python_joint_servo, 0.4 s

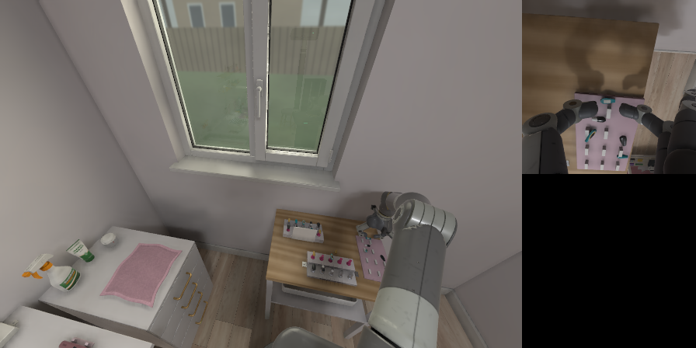R joints 16 65 1 63 -19 60 50, 738 -184 31, 0 -1 -100, 18 -98 1, 32, tips 0 -29 158, 30 123 159, 0 26 160, -30 125 157. Torso joints 769. Base. Camera 20 187 891, 74 28 -62, 35 -94 0
arm.servo_j([0.273, 1.139, 0.026, 1.100, -0.329, 1.050, 0.879])
arm.gripper.move(0.032)
arm.move_thumb(0.000, -0.029, 0.158)
arm.move_index(0.030, 0.123, 0.159)
arm.move_middle(0.000, 0.026, 0.160)
arm.move_ring(-0.030, 0.125, 0.157)
torso.move(0.769)
base.move(0.000, 0.000, 0.000)

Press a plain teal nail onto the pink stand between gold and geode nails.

arm.servo_j([0.272, 1.172, 0.024, 1.087, -0.321, 1.024, 0.887])
arm.move_thumb(0.000, -0.028, 0.158)
arm.move_index(0.030, 0.126, 0.157)
arm.move_middle(0.000, 0.027, 0.160)
